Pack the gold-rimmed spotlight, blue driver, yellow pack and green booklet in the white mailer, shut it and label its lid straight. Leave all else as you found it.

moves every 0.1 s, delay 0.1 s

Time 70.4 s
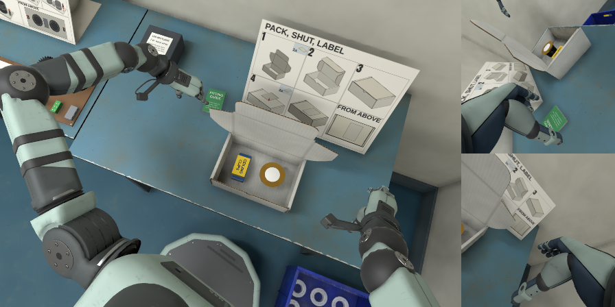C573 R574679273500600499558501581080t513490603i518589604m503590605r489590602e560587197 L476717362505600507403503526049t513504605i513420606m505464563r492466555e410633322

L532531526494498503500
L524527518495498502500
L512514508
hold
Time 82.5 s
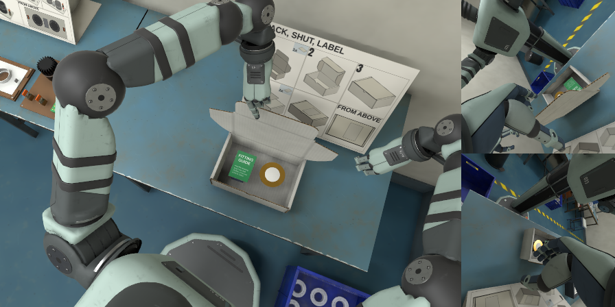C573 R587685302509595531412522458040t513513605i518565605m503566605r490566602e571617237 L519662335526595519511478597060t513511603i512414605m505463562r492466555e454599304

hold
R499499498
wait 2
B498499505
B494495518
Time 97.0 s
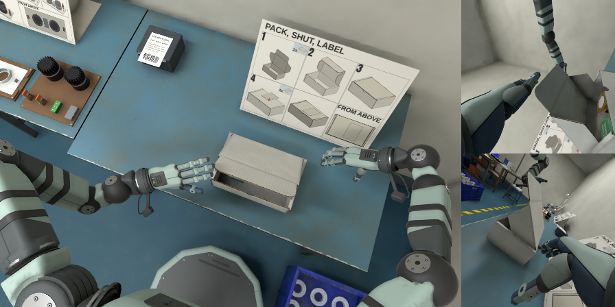C573 R575715304473596489412480543080t513489603i518589604m503589605r489590602e586649239 L481699302574548546439577518025t553417565i522383584m503378592r485381585e388648292

R497501504500500499500 L505500496
R491506522501500496500 L520500489
R482513537501499494500 L535501482500499499500t499500501m500499499
R470519537501499494500 L542501480t500499500e533525518
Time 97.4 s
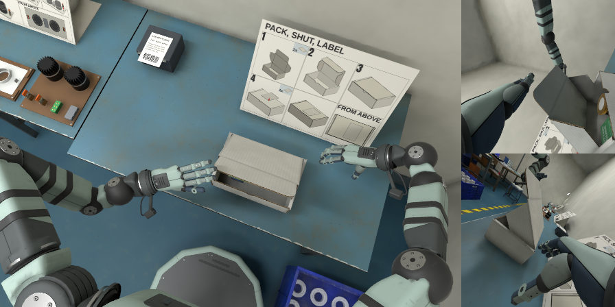C573 R574716308475596490411482542080t513489603i518589604m503589605r489590602e583652242 L485699300574548546439577518025t546413563i522379581m504372586r485378582e391650294

R460521529502500494500 L542500481e532527513
R452520519504500493500 L542498481501500500500
R450519510505499492500 L541500482
R454516504505499493500 L535503489
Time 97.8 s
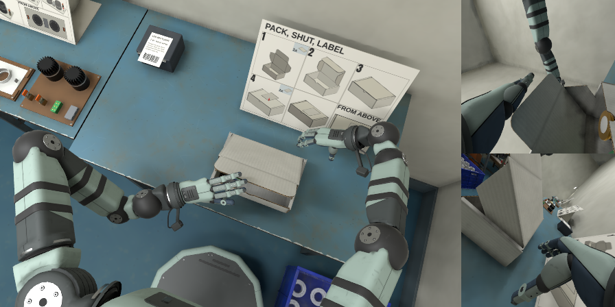C573 R560725322484598492410489541080t513489603i518589604m503589605r489590602e571657252 L502700293574548547439578517025t547413563i523379581m504371585r485378581e406660300

R462512502504499495500 L527506496
R472507500502500496500 L515509503
R482503498501500498500 L506512505
R491500497501500499500 L500513502501501499500
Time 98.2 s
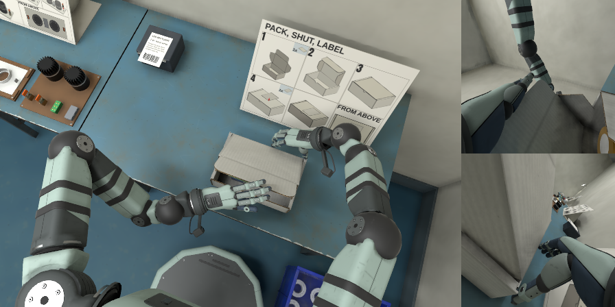C573 R544731324492600496408495540080t513489603i518589604m503589605r489590602e565649256 L514702291574547547439578517025t546413563i523379581m504371585r485378581e418666302

L499514497502501499500e496517495
L498515494504500499500e493522493
L497517493504499499500m500501501r500501501e495524492
L497519494504499499500r500501502e496523491
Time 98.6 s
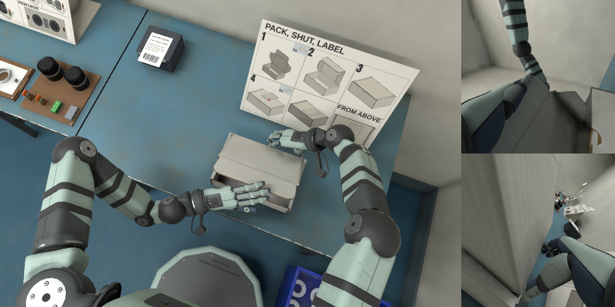C573 R542731323494600497408495540080t512489603i517589604m503589605r489590602e564648257 L514708290575545548441578520025t546413563i523379581m504371584r485377580e417672301

L498520495504500499500m500501502r500501502e496522491
Ri501500500 L498521497501500501500e498517492
L499520498498500502500r499505506
L500518500496499502500m499504504
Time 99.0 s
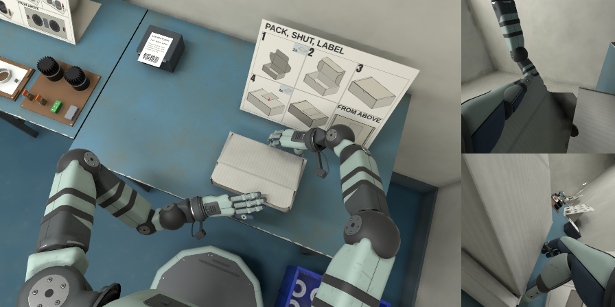C573 R542731323494600497408495540080t512489603i517589604m503589605r489590602e564648257 L513714288577540550443578525026t546413563i523379581m504369583r486374576e415681297

Rt502500500i503500500 L501518501495499503500m499504505r498508509
Rt503500500 L501517503494499504500m498505506r498508510
R497500496499499499500i504501500 L501515504494499504500r498508510
R496499496498499496500t505500500 L501513505494498504500r498509511
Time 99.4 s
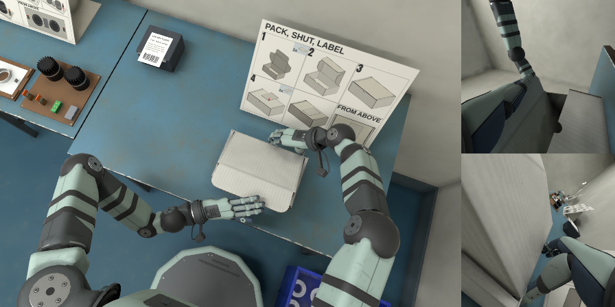C573 R543731324494600498409495541080t510489603i514587605m503589605r489590602e564648257 L513721286576543548442579522027t546413563i523379581m505368581r486374576e416684296

R494497496496498493500i505503499 L501512506493498505500m497506507r497509511
R492494496494498488500t505500500i506504499 L501510506492498506500m497507508r496509510
R492492497493499484500t504500500i506504499 L500507502492498507500
R492491497493501482500i506504499 L497506497490498508500m501499499
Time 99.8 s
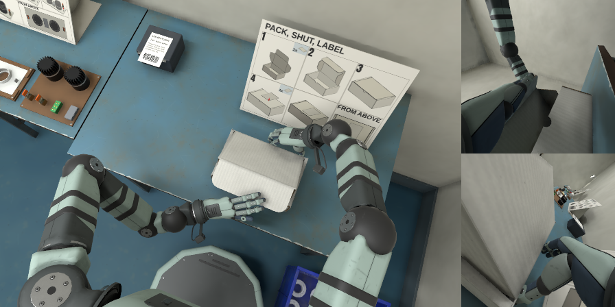C573 R542730324503600492409506541080t513490603i515587605m503589605r489590602e560644259 L513725287574549546439577516024t546413563i523379581m502374588r485381585e416685295

R493491497493503482500t503500500i505503499 L495506493488498510500r499502503e499487506
R493492497494505483500 L494506492487498511500r500502502e499483508
R493493497495506485500t499500500e475489504 L494505493486498512500m501498498
R493495496495507487500t497500500 L495504494485498514500r500502502
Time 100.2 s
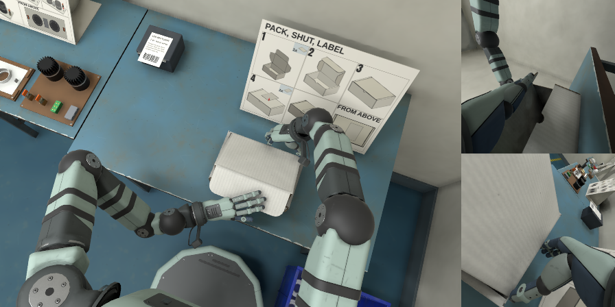C573 R541726324527595482415532543080t517490603i519590604m503589605r489590602e548636262 L511728285566564540429571504024t546413563i523379581m503372587r484380584e416681297

R493496496496509488500t496500500i502500500 L496502495485498514500r499500499
R494496495497511490500i501500500 L496500496485498514500r499499498
R494497494497513492500 L496498497485499514500r499499498
R495497495498514493500i501500500 L497496499485499514500r499499498
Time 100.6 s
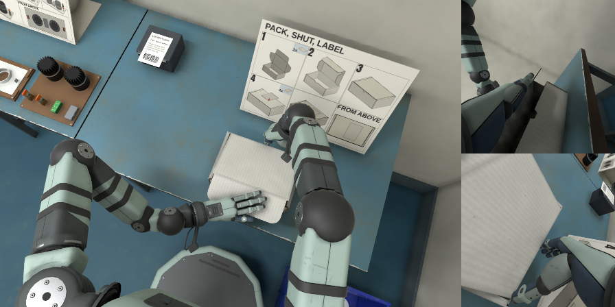C573 R539724323539588472429548551080t513490603i520590604m503589605r489590602e539632263 L508729283552581527418556489025t546413563i523379581m504371586r485382586e415671301

R494498495498516493500i500499500 L498496500487499513500r499499497
R494498495498517495500 L498497501490499510500r499499497
R495499494499517497500i499500500 L498499502493500507500r499499497
R498500495502514500500 L499501501495500505500r499499497
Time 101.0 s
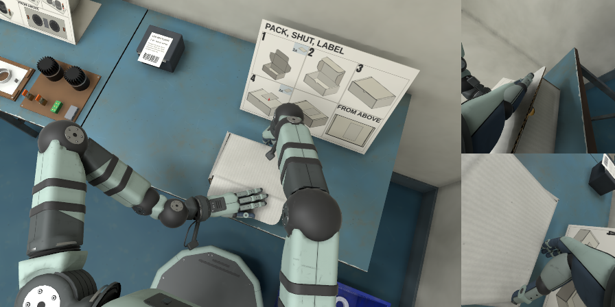C573 R537724321540583462444555562080t512490603i519589604m503589605r489590602e534631263 L507728282539591514411541480025t546413563i523379581m504371586r485381585e418654304

R499501495505509503500 L499504500497500503500m499499499r499499497
R502501495507504505500 L500507499m499499499r500499496
R502502495508502505500i500499500 L500510497r500499496
R502502496509502506500 L499513494m499501501r500501498
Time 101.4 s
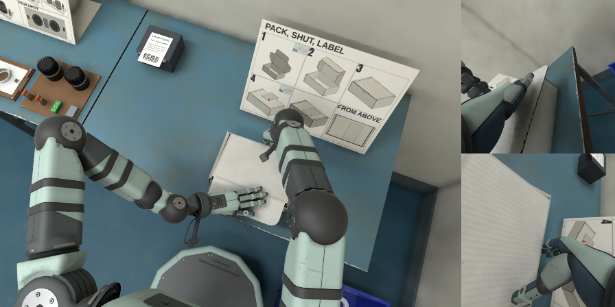C573 R536724319531586460455551574080t512490603i518590604m503589605r489590602e537627262 L507729283534594509409535478026t546413563i523379581m504369583r485378582e420650304

R501503496509503506500 L497514490r499498495
R501502495509503506500i499499500 L496512485r500500499
R501502495509503505500i499500500 L492507483m501502502e495517498
R501503495509502505500 L483502484m501503503r501501503e483512496
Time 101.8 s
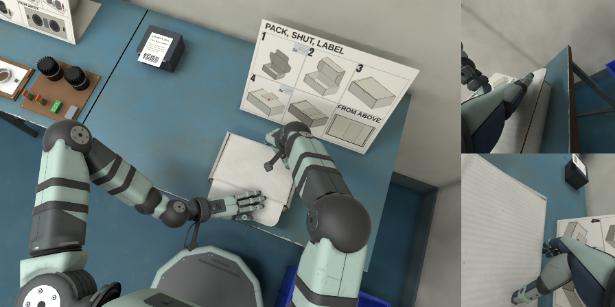C573 R536726318523593471455537581080t512490603i518589604m503589605r489590602e544624259 L506734280534594508409535478026t546413563i523379581m503368582r484377577e420656304

R501503496509502505500 L472497489m501504504r501502504
R501503496509502506500 L462495499m500502502
R501505496508501505500 L462495505m500500501r500500501
R501505496505501503500 L477497504m500499499r500500501
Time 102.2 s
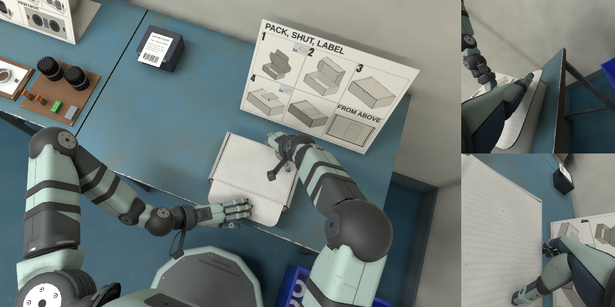C573 R536726318515597482455523586080t511489603i517589604m503589605r489590602e550622257 L495734276533594508409534478024t546413563i523379581m504372586r485378580e409659301

Rt503501500
Rt504501501 Lr500501502
Ri501500500 Lr500500501
R502505497t505502501 L501499499
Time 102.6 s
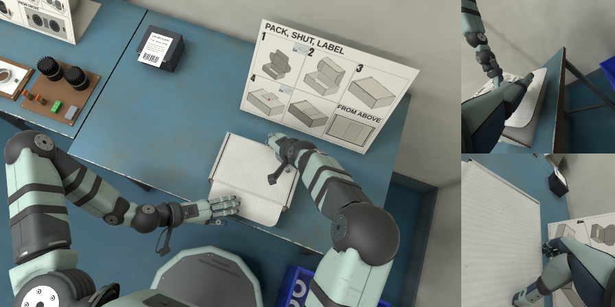C573 R536726318513598486456518588080t510488602i517589604m503589605r489590602e551622256 L488733278533594508409534478025t546413563i523379581m504371585r485378581e402657299

R502505496
Rt505504501
hold
Rt505505501
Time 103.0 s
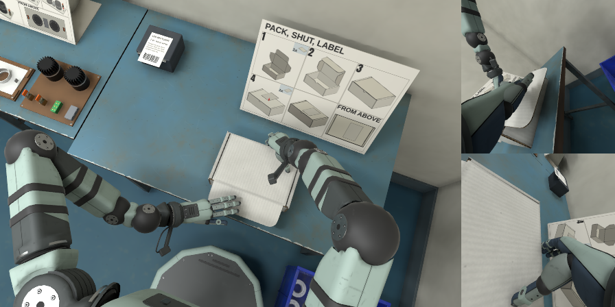C573 R536726318513598486455518588080t511488602i518589604m503589605r489590602e551622256 L489733278533594508409534478025t546413563i523379581m504371585r485378582e402657299

Rt505505501
Rt505505501
Rt505505501
Rt505505501
hold
